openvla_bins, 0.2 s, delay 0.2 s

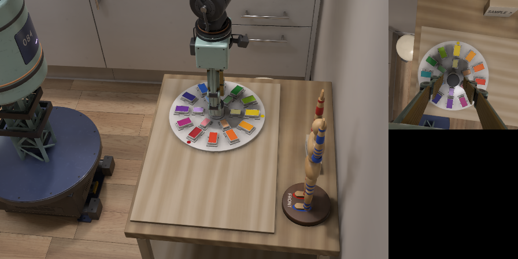R 63 -87 1473, 6 66 75, -14 75 -65, 66. Camera 1129, -6 -66 -75

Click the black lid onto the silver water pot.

127 119 118 128 128 128 96
